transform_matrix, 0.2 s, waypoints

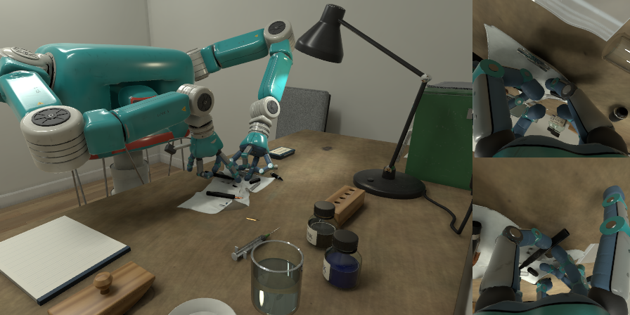R 385 28 25, -6 29 -96, -16 94 30, 5, tips 0 -9 112, 79 0 121, 0 10 112, -79 0 120. L 446 100 9, 19 -61 -77, -23 73 -64, 4, tips 0 -1 123, 20 0 91, 0 -19 91, -19 0 91. Camera 930 -500 315, -63 72 -31, 75 66 -1
right matrix: -0.985 -0.163 -0.056 0.385 -0.172 0.941 0.291 0.028 0.005 0.296 -0.955 0.025; gripper: 0.005; thumb: 0.000 -0.009 0.112; index: 0.079 0.000 0.121; middle: 0.000 0.010 0.112; ring: -0.079 0.000 0.120
left matrix: -0.954 -0.230 0.190 0.446 -0.299 0.734 -0.610 0.100 0.001 -0.639 -0.769 0.009; gripper: 0.004; thumb: 0.000 -0.001 0.123; index: 0.020 0.000 0.091; middle: 0.000 -0.019 0.091; ring: -0.019 0.000 0.091

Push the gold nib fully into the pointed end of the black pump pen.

right matrix: -0.985 -0.165 -0.048 0.384 -0.171 0.942 0.289 0.028 -0.003 0.293 -0.956 0.025; gripper: 0.000; thumb: 0.000 -0.003 0.107; middle: 0.000 0.003 0.107; ring: -0.076 0.000 0.122
left matrix: -0.955 -0.229 0.190 0.445 -0.298 0.729 -0.617 0.100 0.003 -0.645 -0.764 0.008; gripper: 0.006; thumb: 0.000 0.001 0.124; index: 0.019 0.000 0.091; middle: 0.000 -0.020 0.091
